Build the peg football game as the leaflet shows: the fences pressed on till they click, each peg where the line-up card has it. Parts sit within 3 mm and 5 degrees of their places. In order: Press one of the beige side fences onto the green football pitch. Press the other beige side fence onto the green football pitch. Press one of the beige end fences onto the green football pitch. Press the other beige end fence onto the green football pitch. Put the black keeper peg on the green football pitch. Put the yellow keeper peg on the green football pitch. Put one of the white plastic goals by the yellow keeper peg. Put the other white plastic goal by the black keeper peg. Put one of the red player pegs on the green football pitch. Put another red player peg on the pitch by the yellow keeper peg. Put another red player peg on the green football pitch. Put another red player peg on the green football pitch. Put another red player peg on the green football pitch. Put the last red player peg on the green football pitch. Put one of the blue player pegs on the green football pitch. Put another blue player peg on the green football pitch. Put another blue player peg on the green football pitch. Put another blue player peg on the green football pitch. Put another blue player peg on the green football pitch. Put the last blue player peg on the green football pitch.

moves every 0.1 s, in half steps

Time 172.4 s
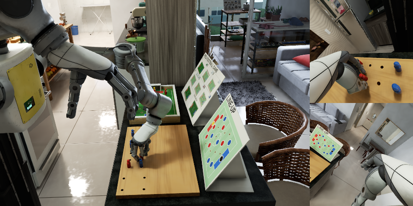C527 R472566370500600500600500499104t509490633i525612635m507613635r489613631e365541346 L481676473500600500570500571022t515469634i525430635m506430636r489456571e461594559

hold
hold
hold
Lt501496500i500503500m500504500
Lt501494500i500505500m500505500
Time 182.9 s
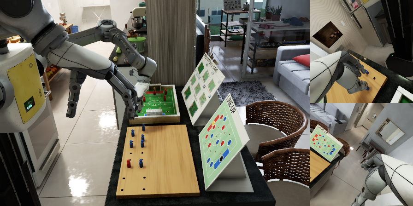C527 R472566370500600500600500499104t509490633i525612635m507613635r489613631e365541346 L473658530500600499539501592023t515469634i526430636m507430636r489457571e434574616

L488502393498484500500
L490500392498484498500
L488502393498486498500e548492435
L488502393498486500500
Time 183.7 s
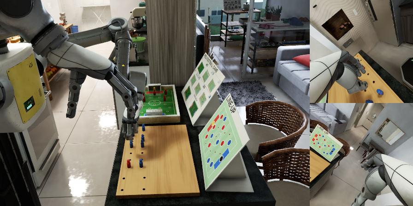C527 R472566370500600500600500499104t509490633i525612635m507613635r489613631e365541346 L470659483499600500518500598023t515469634i526430636m507430636r489457571e454568585

L488508399498486498500
L490512410498488498500
L491516427498490500500
L492524449498492500500
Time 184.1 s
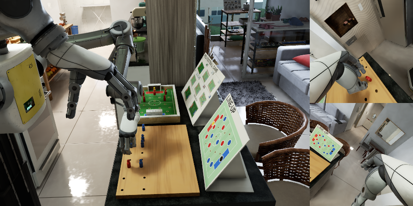C527 R472566370500600500600500499104t509490633i525612635m507613635r489613631e365541346 L468662465499600501510499600023t515469634i526430636m507430636r489457571e460569567

L494526468496494497500
L497516485
hold
L498500502
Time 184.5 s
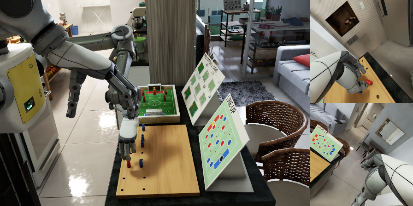C527 R472566370500600500600500499104t509490633i525612635m507613635r489613631e365541346 L468665462500600500508500600023t515469634i526430636m507430636r489457571e461574564

hold
hold
hold
L497500504
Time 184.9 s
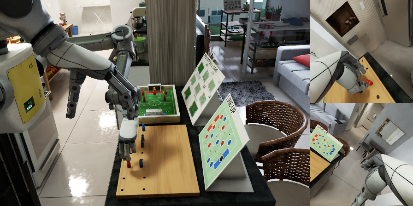C527 R472566370500600500600500499104t509490633i525612635m507613635r489613631e365541346 L468665462500600500508500600023t515469634i526430636m507430636r489457571e461575564

L497500505
hold
hold
hold
L498516502
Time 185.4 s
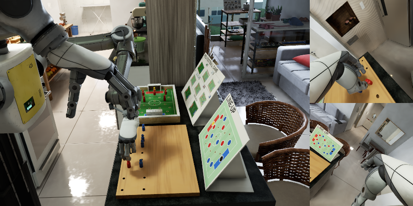C527 R472566370500600500600500499104t509490633i525612635m507613635r489613631e365541346 L468665462500600499508501600023t515469634i526430636m507430636r489457571e461575565

L500534502502500500500
L500542502
L498540502
L497530504
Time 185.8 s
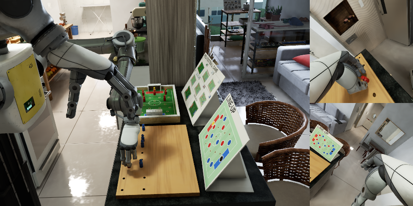C527 R472566370500600500600500499104t509490633i525612635m507613635r489613631e365541346 L468674462500600501508500600023t515469634i526430636m507430636r489457571e461581563

L497518504
hold
hold
hold
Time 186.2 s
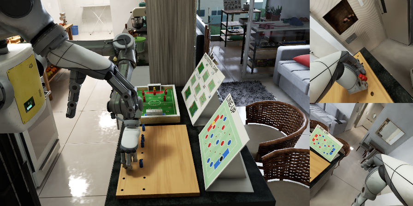C527 R472566370500600500600500499104t509490633i525612635m507613635r489613631e365541346 L468677462500600500508500600023t515469634i526430636m507430636r489457571e461584563

hold
Lt501496500i500505500m500504500
Lt501494500i500506500m500506500
Li500506500m500506500
Lt501495500i500506500m500506500
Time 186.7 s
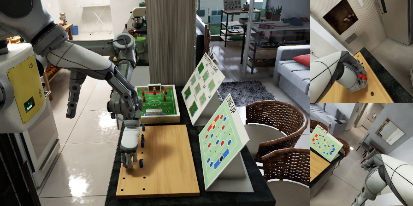C527 R472566370500600500600500499104t509490633i525612635m507613635r489613631e365541346 L468677462500600500508500600012t516464634i526436636m507436636r489457571e461584563

Lt501496500i500506500m500506500
Lt500500499i499502500m500506500
L498500502t500496499i499503499m500502499
Lt501490497i499504498m500502497r500499497
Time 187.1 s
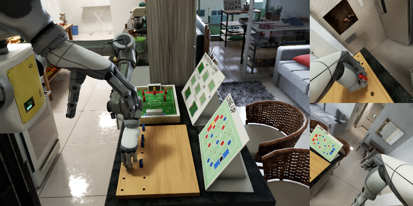C527 R472566370500600500600500499104t509490633i525612635m507613635r489613631e365541346 L469676462500600500508500600008t516464634i526439636m507440636r489457571e461584563

L497482504t501492498i500503498m500501498r500500497
L497452504t501494498i499503499r500500497e500452498
L501430516t500495499r500500497
L508424540t500495499
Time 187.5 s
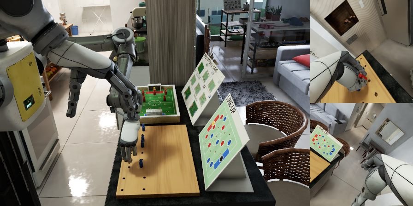C527 R472566370500600500600500499104t509490633i525612635m507613635r489613631e365541345 L469668463500600500508500600007t516462634i526439636m507439635r489456567e461575565

L512436568t500494499r500499498
L520452588t500493498m500503499r500499498
L524472601i499505498r500499498
L525486605r500499498
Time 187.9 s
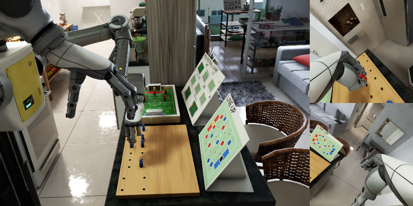C527 R472566370500600500600500499104t509490633i525612635m507613635r489613631e365541345 L474657481500600500507500600007t516462634i526439636m507439636r489455564e456564580

L525492605t500493498r500499498
L525496605
L525498605
L527500606
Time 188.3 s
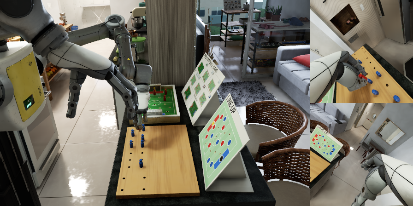C527 R472566370500600500600500499104t509490633i525612635m507613635r489613631e365541345 L480656503500600500507500600007t516462634i526439636m507439635r489454562e447567598

L527500606e461518557
L527498608e460514553
L527498608e461514549
L529498608e467518542
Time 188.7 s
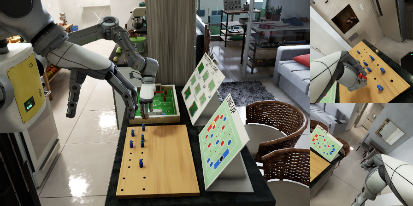C527 R472566370500600500600500499104t509490633i525612635m507613635r489613631e365541346 L486656526500600500508500600007t516462634i526439636m507439636r489454562e438570611

L527500606t500493498i499504499e468518538
L527498606t500493498e471512531
L527498604t500493498e477510524
L527500606t500493498e482512519
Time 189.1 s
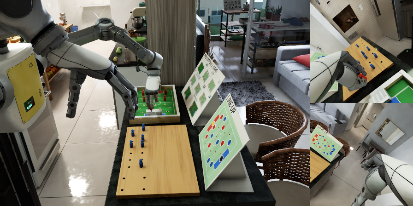C527 R472566370500600500600500499104t509490633i525612635m507613635r489613631e365541346 L492656549500600500508500600007t516462634i526439636m507439636r489454562e430572619

L527500606t500493498e485512515
L527504604t500493498e490516510
L525510603t500493498e497520505
L524522599t500493498e504524499
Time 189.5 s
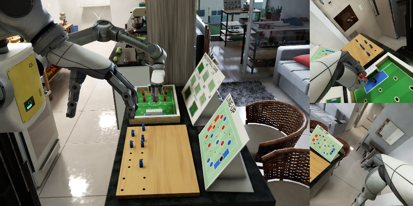C527 R472566371500600500600500499104t509490633i525612635m507613635r489613631e365541346 L498657572500600500508500600007t516462634i526439636m507439636r489454562e427575623

L521534584t500493498
L516546562t500493498
L508550539t500493498
L503546517t500493498
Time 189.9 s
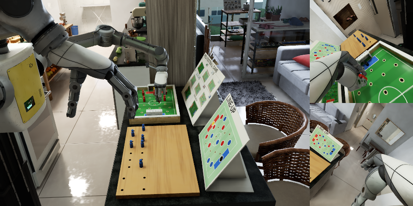C527 R472566371500600500600500499104t509490633i525612635m507613635r489613631e365541346 L502667587500600500508500600007t516462634i526439636m507439636r489454562e428583622

L499532504t500493498
Lt500493498
Lt500493498
Lt500493498
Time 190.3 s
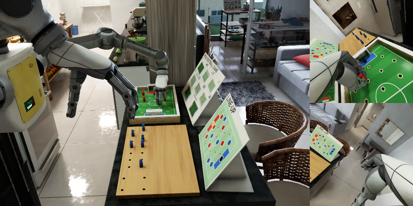C527 R472566371500600500600500499104t509490633i525612635m507613635r489613631e365541346 L502671587500600500508500600007t516462634i526439636m507439636r489454562e429585621

Lt500493498
Lt500493498
Lt500493498
L498498498t500493498
L498498498t499493498
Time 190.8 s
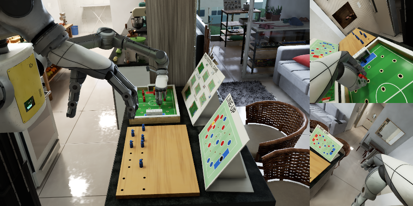C527 R472566371500600500600500499104t509490633i525612635m507613635r489613631e365541346 L502671587500600500508500600007t516462634i526439636m507439636r489454562e429585621

Lt499493498
Lt499493498
Lt499493498
Lt499493498
L498502502t499493498
L496508501t499493498
L496512501t499493498
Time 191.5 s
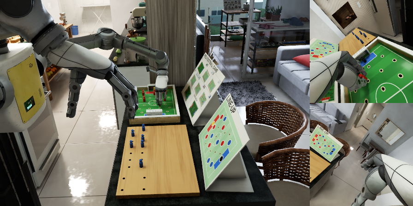C527 R472566371500600500600500499104t509490633i525612635m507613635r489613631e365541346 L502672587500600500508500600007t516462634i526439636m507439636r489454562e429586621

L498514500t499493498
L498518500t499493498
L496518499t499493498e508510491
L496512499t499493498e512508490
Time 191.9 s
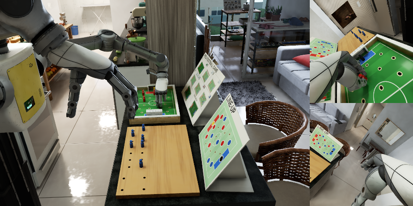C527 R472566371500600500600500499104t509490633i525612635m507613635r489613631e365541345 L502676587500600500508500600007t516462634i526439636m507439636r489454562e430588620

Lt499493498e508504493
Lt499493498
Lt499493498
Lt499495498i500503499m500502499
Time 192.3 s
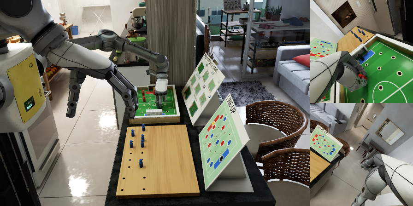C527 R472566371500600500600500499104t509490633i525612635m507613635r489613631e365541346 L502676587500600500508500600007t516462634i526439636m507439635r489454562e430588620

Lt500498500i500501500m500501500
Lt500501500i500499500m500499500
hold
Li500499500m500499500
L498498502t500501500i500499500m500499500
Lt500503500i499496500m500496500
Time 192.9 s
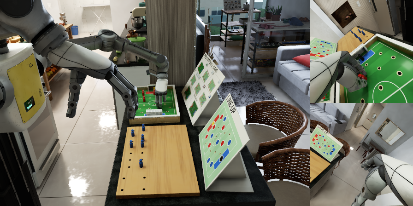C527 R472566371500600500600500499104t509490633i525612635m507613635r489613631e365541346 L502676587500600500508500600010t516464634i526438636m507438636r489454562e430588620

Lt499506500i499492500m500491500r500501503
Lm500493500r500501505
Lt500502500m500497500r500501506
Lr500501505
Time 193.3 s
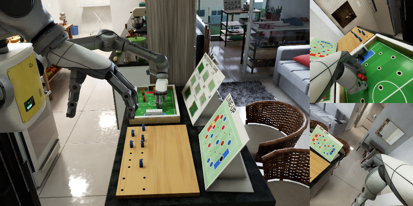C527 R472566371500600500600500499104t509490633i525612635m507613635r489613631e365541346 L502676587500600500508500600023t515469634i525430636m507430636r489455567e430588620

Lt500499500i500500499r500501504
L498494500
L498470500
L495444495500502500500
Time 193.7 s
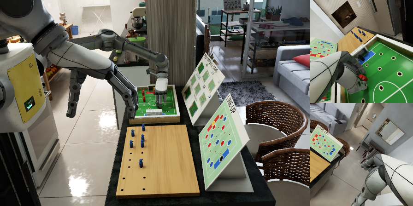C527 R472566371500600500600500499104t509490633i525612635m507613635r489613631e365541346 L502674587500600500508500600022t515469634i525430635m507430635r489456571e430587621

L485432472500506500500
L476434448500510500500e498458502
L470450426500512500500
L465470411498514502500
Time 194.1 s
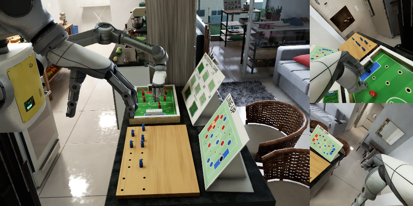C527 R472566371500600500600500499104t509490633i525612635m507613635r489613631e365541346 L498661577501600501514499599022t515469634i525430635m507430635r489456571e428578622

L464486407498516502500
L462494406500518502500e518492481
L462496406500518500500e525494477
L462498406498516500500e528496473
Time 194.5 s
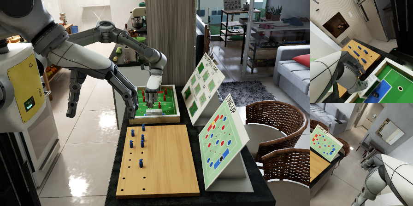C527 R472566371500600500600500499104t509490633i525612635m507613635r489613631e365541346 L491659556500600501527499596022t515469634i525430635m507430635r489456571e431576619

L462504408498516500500
L461506412498516500500
L469510424498514500500
L474516437498510502500e527512471
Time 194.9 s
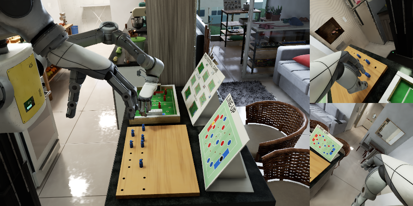C527 R472566370500600500600500499104t509490633i525612635m507613635r489613631e365541346 L483661536500600501538499593022t515469634i525430635m507430635r489456571e437577613

L480520457498508502500e524514474
L487522475e519514479
L492516490e508514491
Le503506496
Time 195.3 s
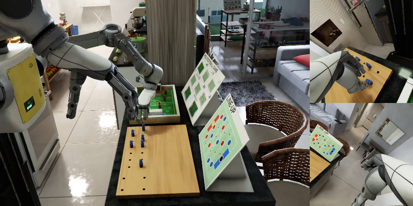C527 R472566370500600500600500499104t509490633i525612635m507613635r489613631e365541346 L481665529499600500541500591022t515469634i525430635m507430635r489456571e441579609

hold
L497498504500502498500
hold
L498498502500500500500
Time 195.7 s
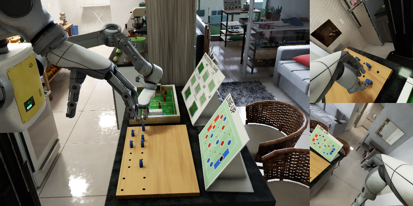C527 R472566370500600500600500499104t509490633i525612635m507613635r489613631e365541346 L481665529500600500542500591022t515469634i525430635m507430635r489456571e441579609

L498502502
L500518502
L500534502
L500542502
